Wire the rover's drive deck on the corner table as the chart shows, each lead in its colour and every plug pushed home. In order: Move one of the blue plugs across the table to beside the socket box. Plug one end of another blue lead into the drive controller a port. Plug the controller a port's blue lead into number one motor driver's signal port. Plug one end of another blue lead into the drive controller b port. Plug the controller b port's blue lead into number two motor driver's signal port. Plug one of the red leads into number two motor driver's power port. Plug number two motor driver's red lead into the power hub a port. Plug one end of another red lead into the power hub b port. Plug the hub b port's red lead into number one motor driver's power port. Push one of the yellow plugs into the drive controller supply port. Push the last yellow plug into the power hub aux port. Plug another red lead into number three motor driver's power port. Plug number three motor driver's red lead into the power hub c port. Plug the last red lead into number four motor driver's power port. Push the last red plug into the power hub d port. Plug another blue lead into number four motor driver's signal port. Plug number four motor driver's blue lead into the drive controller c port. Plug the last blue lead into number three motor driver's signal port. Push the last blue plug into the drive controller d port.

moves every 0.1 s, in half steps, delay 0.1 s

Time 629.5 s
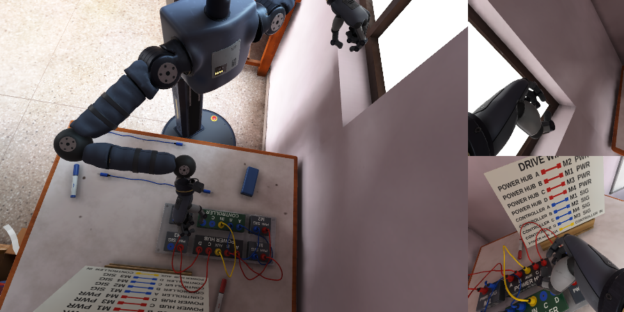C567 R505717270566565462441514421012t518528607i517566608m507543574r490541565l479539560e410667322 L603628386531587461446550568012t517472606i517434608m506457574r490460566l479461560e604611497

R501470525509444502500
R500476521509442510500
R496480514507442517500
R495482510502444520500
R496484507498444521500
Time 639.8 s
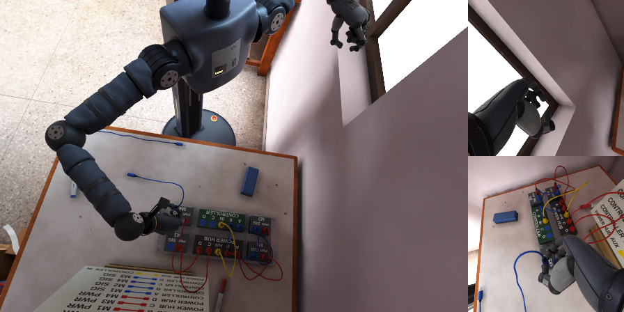C567 R483723285509574567573541445003t518534606i519558608m507545563r490543555l478542551e409674324 L603628386531587461446550568012t517472606i517434608m506457574r490460566l479461560e604611497

R497538484488520466500t500508496i501491494e482580551
R496542485486518465500
R496544487482518466500t500507497i502492495
R499544488483516470500
R500544492485512475500t500508496i502491494
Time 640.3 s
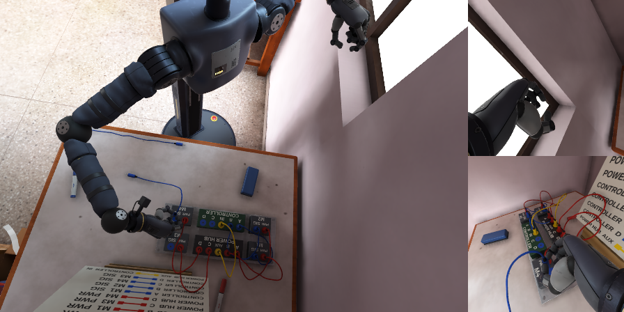C567 R484735280545573551569508428003t518534606i519558608m507545563r490543555l478542551e405695340 L603628386531587461446550568012t517472606i517434608m506457574r490460566l479461560e604611497

R500542494491506484500t500507497i501492495
R501538498496502493500
R502524499
hold
hold
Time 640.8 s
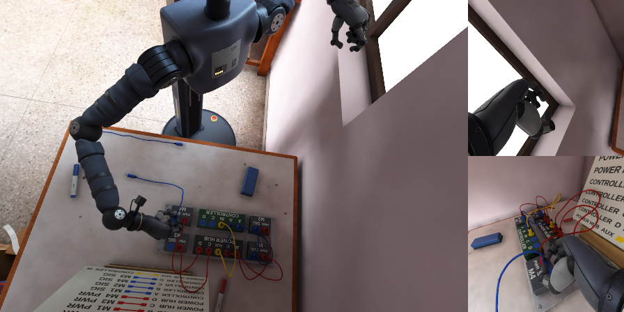C567 R484742279552572547567500426003t518534606i518558608m507545563r490543555l478542551e408702344 L603628386531587461446550568012t517472606i517434608m506457574r490460566l479461560e604611497

hold
hold
R498512499502502499500
R498522499
R500522500502500499500
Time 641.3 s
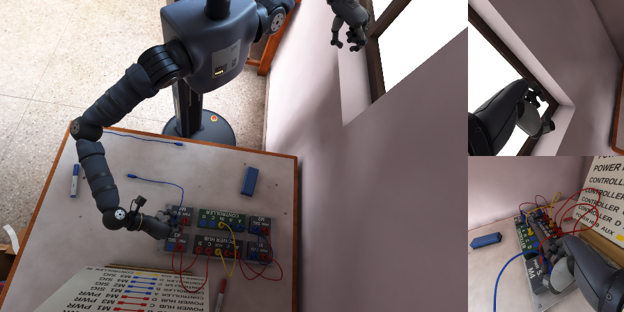C567 R484744279552571547567500426003t518534606i518558608m507545563r490543555l478542551e408704344 L603628386531587461446550568012t517472606i517434608m506457574r490460566l479461560e604611497

R500514500
R500512500
R500512500
R500508500
Rt500508496i502491495
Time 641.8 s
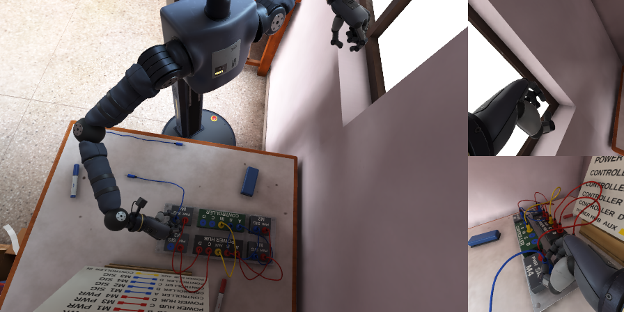C567 R484747278552571547567500426003t518534606i518558607m507545563r490543555l478542551e409705344 L604628386531587461446550568012t517472606i517434608m506457574r490460566l479461560e604611497

Rt500510495i502490494
Rt500512494i502488493
Rt501515492i503486491
R498506501t501517491i504484490
R496510499t501517490i504484489
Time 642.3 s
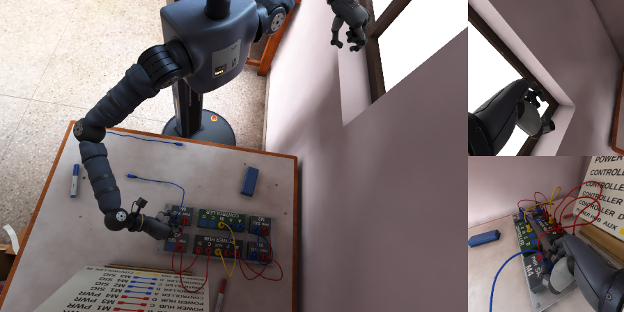C567 R484748278552571547567500426003t518534606i518558607m507545563r490543555l478542551e409705344 L604628386531587461446550568012t517472606i517434608m506457574r490460566l479461560e604611497

R496512499
R498512499
R498514499
R498514499
R498514501
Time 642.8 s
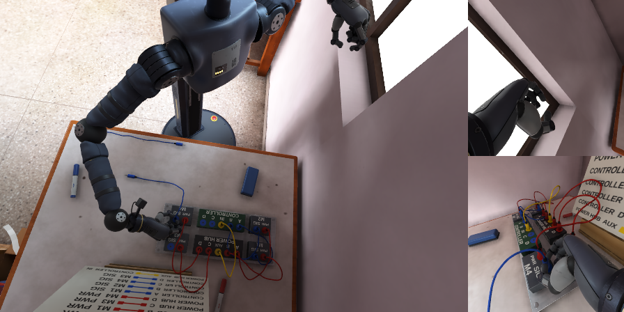C567 R484749278552571547567500426003t520534606i518558607m507545563r490543555l478542551e410706344 L604628386531587461446550567012t517472606i517434608m506457574r490460566l479461560e604611497

R496514501
R495514504
R497514505
R499514504
R501512502
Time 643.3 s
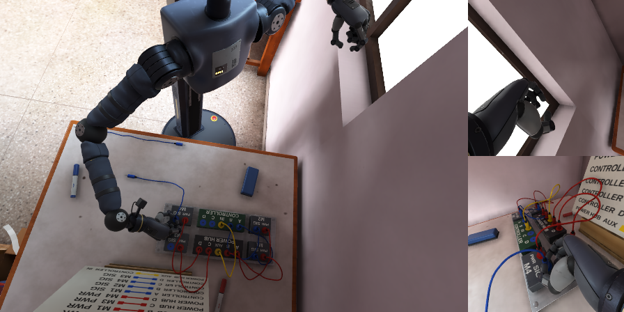C567 R484750278552571547567500426003t520534606i518558607m507545563r490543555l478542551e410706344 L604628386531587461446550568012t517472606i517434608m506457574r490460566l479461560e604611497

hold
R498510501
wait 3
R498508501t499509496i502491496
R498506501t500499500i500499500
Rt500498500i500501500
R500500500t500497500i499503500
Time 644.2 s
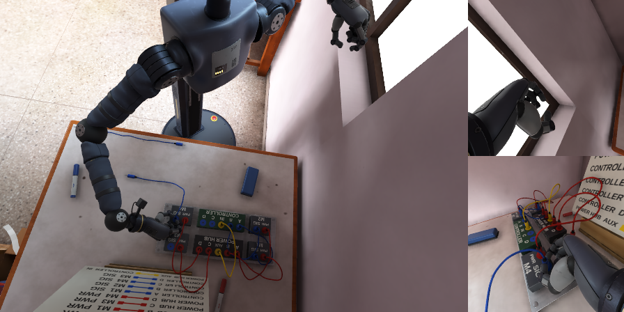C567 R484750278552571547567500426004t520533606i519558607m507545563r490543555l478542551e410706344 L604628386531587461446550568012t517472606i517434608m506457574r490460566l479461560e604611497

R500486500t500496500i499504500
R495470497t499495500i499506500m500499503r500499502l500499501
R486456487t498497500m500499506r500498506l501497503
R475446478498500501500t498499500i499503501r500498504l500499504e485466486
R473460479493500506500i500502501m500500506r500498506l500499503
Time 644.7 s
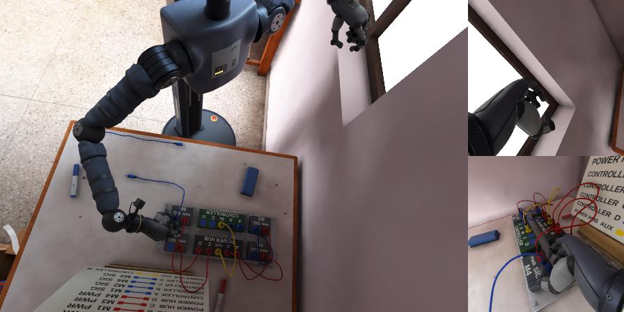C567 R482743276552571547567500426012t518527606i518565607m507544567r490542559l478540553e408702342 L604628386531587461446550568012t517472606i517434608m506457574r490460566l479461560e604611497

R475478486486498515500m500500505r500499505l501500506
R467484487472496525500m500499505
R458480483463494531500
R453476480458494535500r500500502
R453478480459496537500
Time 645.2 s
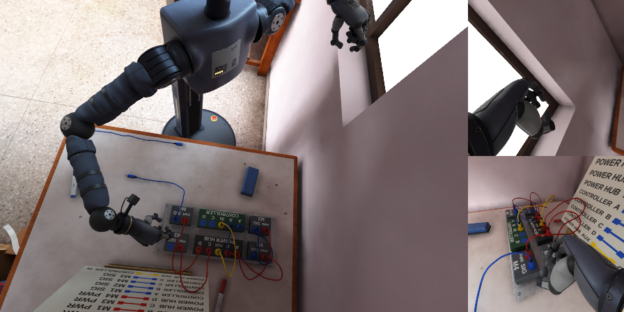C567 R472737271535589530569497428012t518528606i518566608m507543574r490540565l479539559e402693344 L603628386531587461446550568012t517472606i517434608m506457574r490460566l479461560e604611497

R451480483459498537500
R452482485458500535500
R455486494458504535500
R457488504461512536500
R461494517463522536500
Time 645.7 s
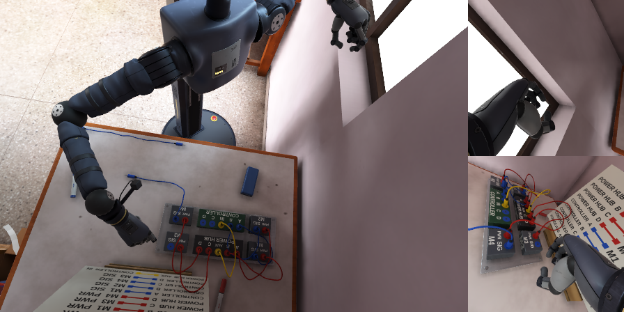C567 R458733266503600493570493429012t518528606i518566608m507543574r490540566l479540559e397692354 L603628386531587461446550568012t517472606i517434608m506457574r490460566l479461560e604611497

R465500529466530535500
R469504536469534536500
R470506540473538537500
R472506541475540536500
R473508543478540538500
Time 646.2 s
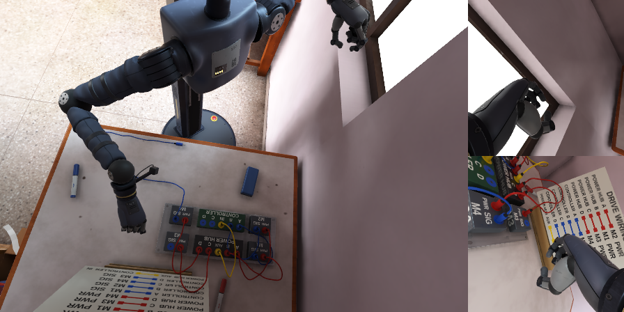C567 R447733274465589470549490413012t518528606i518566608m507543574r490540566l479540559e398701368 L603628386531587461446550568012t517472606i517434608m506457574r490460566l479461560e604611497

R473508543483542540500
R473510543485542540500
R474510547489544541500
R474514555494546537500
R476518574502550527500
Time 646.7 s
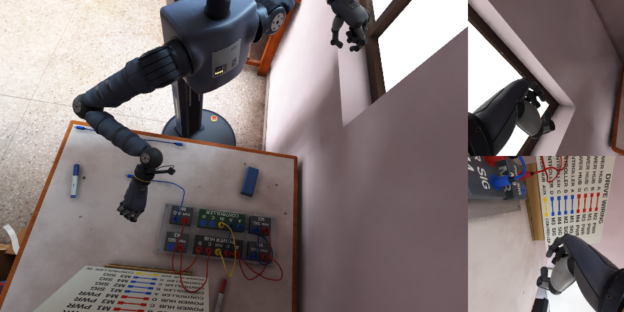C567 R439734286428566479517488402012t518528606i518566608m507543574r490540566l479540559e405710367 L603628386531587461446550568012t517472606i517434608m506457574r490460566l479461560e604611497

R477524594508552514500e552562529
R484528609512550499500e577584578
R491532613514548485500e597588611
R496536599511540480500e599568613
R498542578508530483500e585542598
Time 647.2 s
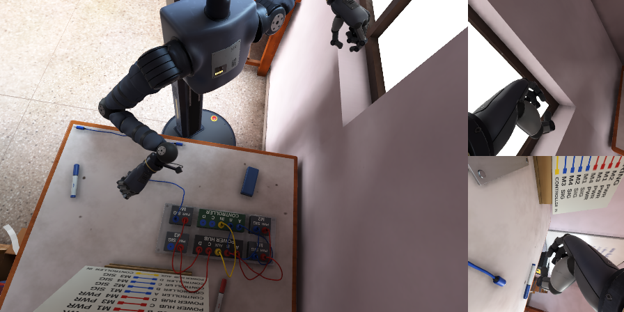C567 R434740314426565517474496404012t518528606i518566608m507543574r490540566l479540559e425729388 L603628386531587461446550568012t517472606i517434608m506457574r490460566l479461560e604611497

R498546544505518490500e552520564
R499544517
R501528502
R500512500
hold
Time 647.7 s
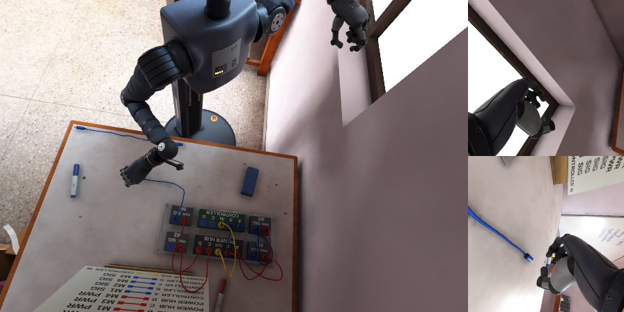C567 R434750322433569527463501407012t518528606i518566608m507543574r490540566l479540559e431731397 L603628386531587461446550568012t517472606i517434608m506457574r490460566l479461560e604611497

hold
R498518499500502500500
R497538497
R498544499500502500500
R498540501498502501500
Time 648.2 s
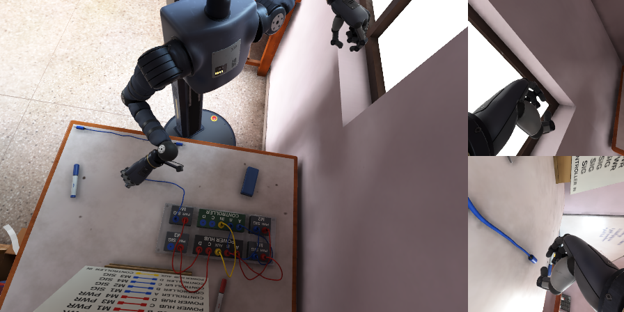C567 R434755322433569528462501407012t518528606i518566608m507543574r490540566l479540559e433731398 L603628386531587461446550568012t517472606i517434608m506457574r490460566l479461560e604611497

R500530500
R500520500
R500514500
R500510500
R500506500
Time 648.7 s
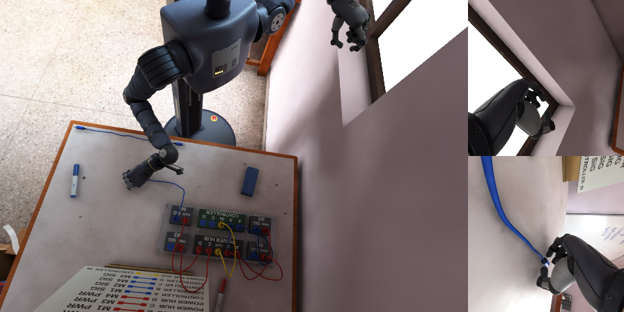C567 R433761322433569528462500408012t518528606i518566608m507543574r490540566l479540559e433731400 L604628386531587461446550568012t517472606i517434608m506457574r490460566l479461560e604611497

hold
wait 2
Rt500505500i500495500
R500504500
hold
Ri501495500
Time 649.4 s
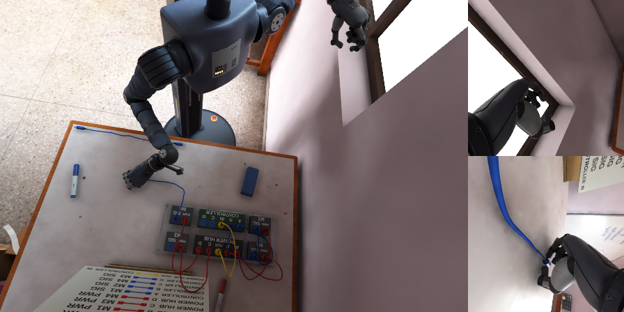C567 R433762322433569527462499408007t517532606i518563608m507543574r490540566l479540559e434731400 L604628386531587461446550568012t517472606i517434608m506457574r490460566l479461560e604611497

hold
Rt501501500i501495500
Rt501502500i501495500
Rt501501499i501497498
Rt501508496i502491495m500500498r500500498l500500498
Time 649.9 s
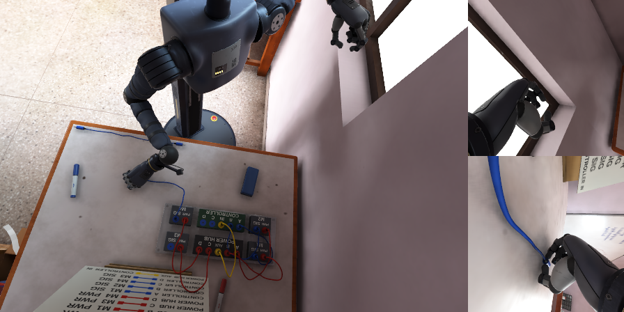C567 R433761322433569527462499408004t517533606i518560608m507543574r490540566l479540559e434731400 L604628386531587461446550568012t517472606i517434608m506457574r490460566l479461560e604611497

Rt502514492i503485491m500500497r500500497
Rt502516491i503484490m500500497l500500497
Rt502516491i503483490m500500497r500500497
Rm500500497r500500497l501501498
R500504500m500500497l501501498
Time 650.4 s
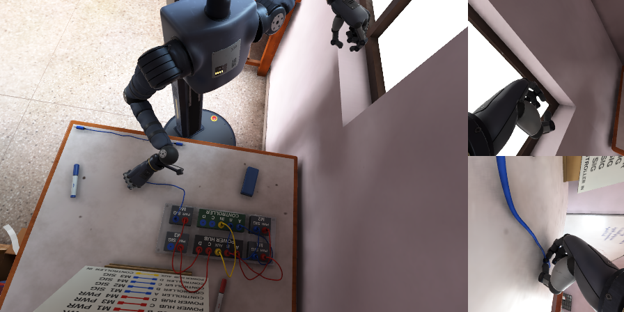C567 R433762322433569527462499408002t518535605i519560607m507543570r490540562l479540556e434731400 L604628386531587461446550568012t517472606i517434608m506457574r490460566l479461560e604611497

R500498500m500500497r500500497l501501498
R500484500
R501472496499498496500t501516491m500500497r500501497l500500498
R502464487497492488500t501512494i502486492m500500497l500500498e484492494
R503466476495484476500t500507496i501490495m500500497r500501497e474488497
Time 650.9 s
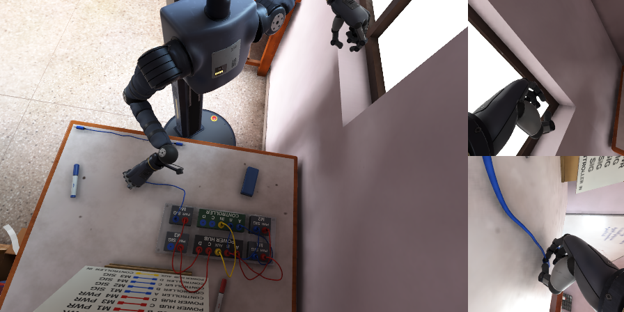C567 R434758321435571526463500407001t518535606i519559608m507543565r490541559l479541553e432731399 L604628386531587461446550568012t517472606i517434608m506457574r490460566l479461560e604611497

R503472462492476465500t500506497i501492496m500501498l500500498
R505478453492470459500r499501498l500501498
R506478450493468456500t500508496i501491495m500502499
R506478450495470454500t500510495i502490494r499502499
R508476450497472453500t501512494i503488493
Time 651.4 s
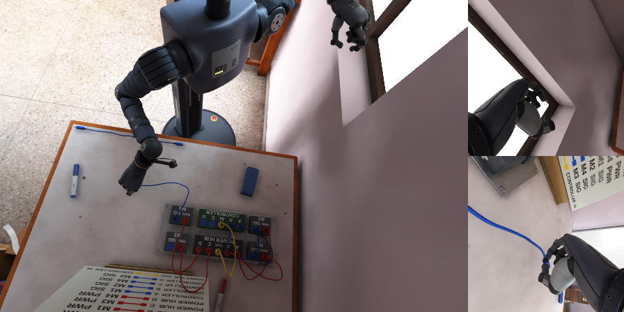C567 R436752311455589510484503401003t518534606i518559608m507545563r490542556l478542551e426727399 L603628386531587461446550568012t517472606i517434608m506457574r490460566l479461560e604611497

R511472451501472452500t501513493i503486492r500501500e463480471
R516462454504474451500t501515492i502485490e462482457
R526446459508480450500t502516491i501483489e469488438
R540424465513488450500t502515492i502485490
R551406475517496451500t502510495i501489493
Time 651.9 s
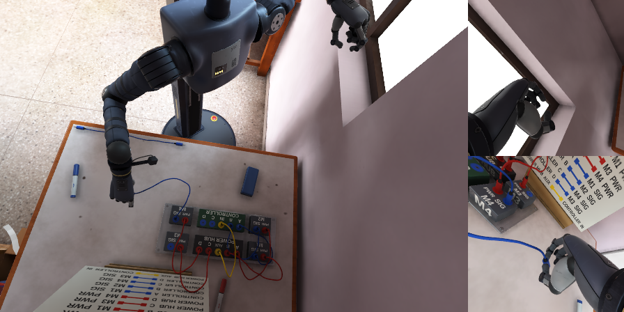C567 R443741297500600508511507401002t517535606i520559608m507546562r490543556l478542551e416723384 L603628386531587461446550568012t517472606i517434608m506457574r490460566l479461560e604611497

R558398483520500453500t501507496i501491494r500501499
R559396489519504457500t502509495i501489493e484476411
R562396490519508459500t502511494i501488492e464454421
R566398491518512461500t502513493i502486491r500500501e465448429
R576406490514516463500t502515492i502485490e488464431
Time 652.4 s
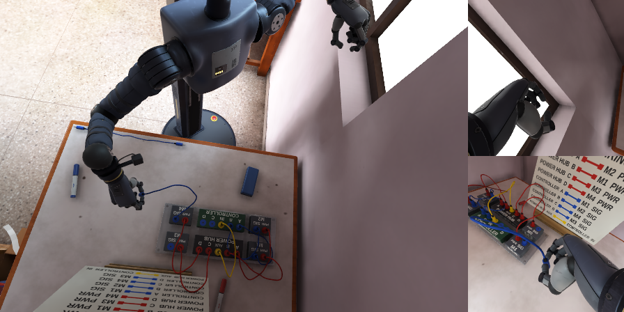C567 R458716294536591521513517402003t518534606i520559608m507546562r490544555l478542550e412718365 L604628386531587461446550568012t517472606i517434608m506457574r490460566l479461560e604611497

R588418487509520468500t502516492i500484489
R599432484505526474500
R606448478498530480500t502513493i503487491r500500499
R610466470495534483500
R609486460494538487500t501515491i503485490e522470427
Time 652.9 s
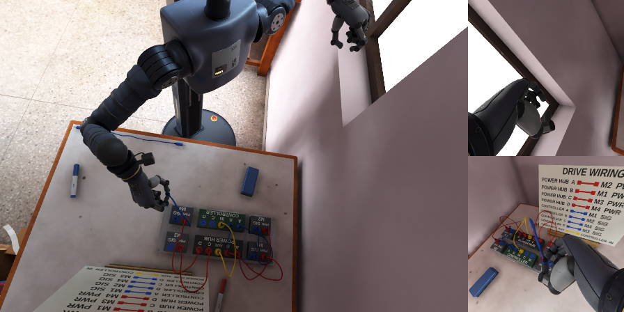C567 R486694289563576514496521402003t519534606i518558608m507546562r490543556l478542550e412708343 L604628386531587461446550568012t517472606i517434608m506457574r490460566l479461560e604611497

R602506450496538493500t501517490i504484489e530468423
R591526442494538495500e538470429
R581550443496542499500t501518490i503483489e549492440
R570572453494544502500
R556596469493544504500
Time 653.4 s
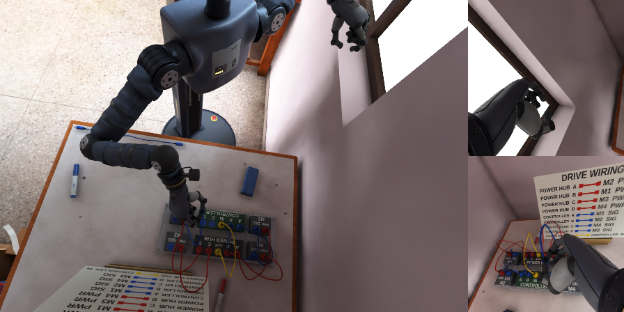C567 R511701274567573487463518409003t519534606i518558608m507546562r490543555l478542550e424704326 L603628386531587461446550568012t517472606i517434608m506457574r490460566l479461560e604611497

R542612488489542505500
R528622504485540506500
R518620513483534507500e541564542
R509608516483526507500e524548541
R504590515483516507500t500516491i503485491e513536538
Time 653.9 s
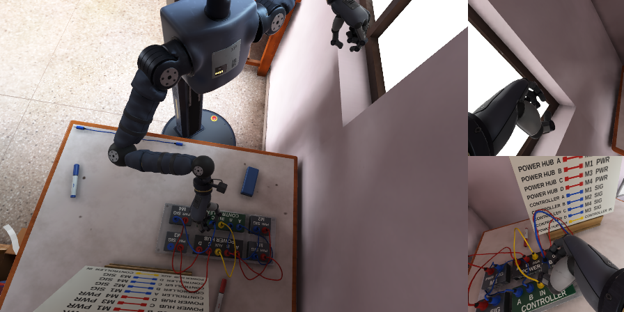C567 R519730272554573458433506426003t519534606i518558608m507546562r490543555l478542550e437720333 L604628386531587461446550568012t517472606i517434608m506457574r490460566l479461560e604611497

R501566510488508503500t499511494i502488494l500501500e505522530
R501542504t499508496i502491495
R500518500
hold
Rl500499501
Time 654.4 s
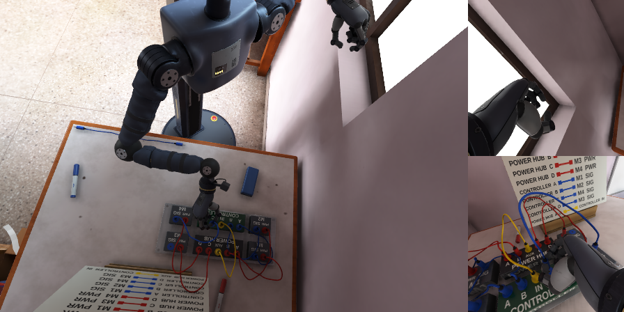C567 R519742273550571450429500429003t518534606i519559608m507546562r490543555l478543550e437723337 L603628386531587461446550568012t517472606i517434608m506457574r490460566l479461560e604611497

hold
hold
R500508500
R500516500501500502500
R500518500
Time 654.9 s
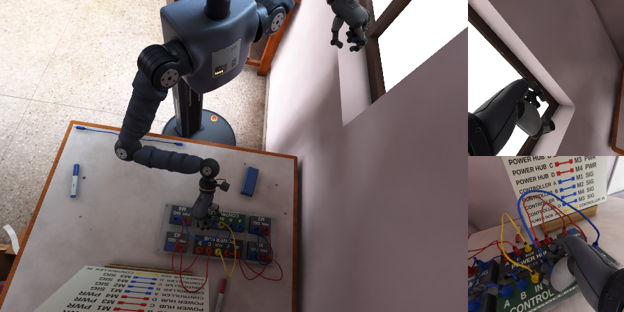C567 R519744273549571450429500429003t518534606i519559608m507546562r490543555l478542551e438724338 L603628386531587461446550568012t517472606i517434608m506457574r490460566l479461560e604611497

R500512500
R498510501
R498512501
R500510500
hold
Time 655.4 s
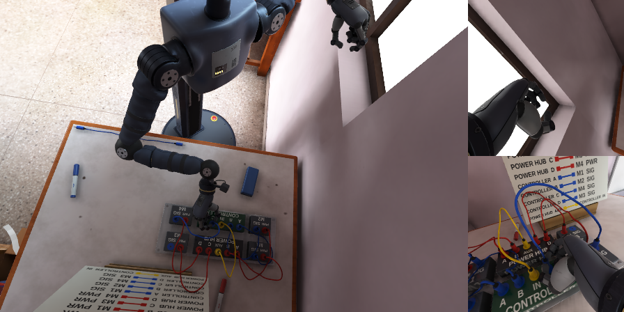C567 R519747273549571450429500429003t518534606i519559608m507546562r490543555l478542551e437724339 L603628386531587461446550568012t517472606i517434608m506457574r490460566l479461560e604611497

Rt501510496i501490494
Rt501512495i501488493
Rt501514493i502486491
Rt502516491i504485490
Rt502517490i504484489
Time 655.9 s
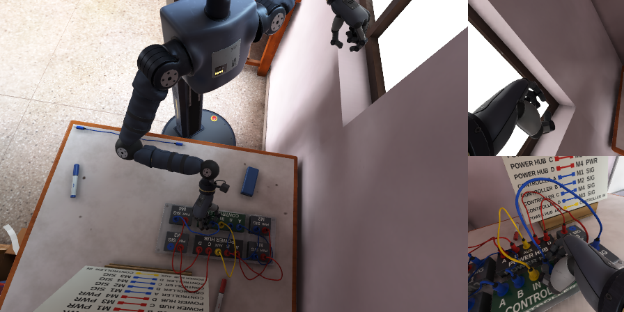C567 R519747273549571450429499429003t518534607i518558608m507546562r490543555l478542551e437724339 L603628386531587461446550568012t517472606i517434608m506457574r490460566l479461560e604611497

Rt502518490i504483489
Rt502519489i504482488
hold
R499504502
R499508504
R499512504
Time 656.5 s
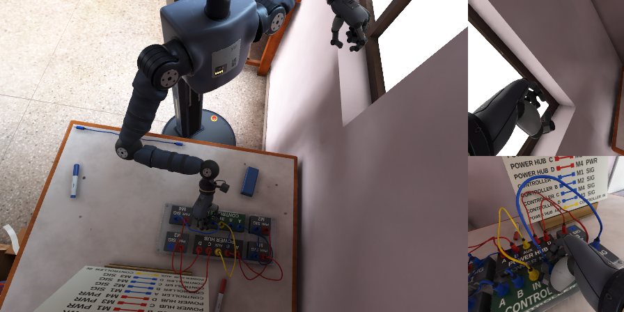C567 R519747273549571450429499429003t518534607i519558608m507546562r490543555l478542551e437724339 L604628386531587461446550568012t517472606i517434608m506457574r490460566l479461560e604611497

R499512502
R499512502
R498514501
R499514502
R499514504
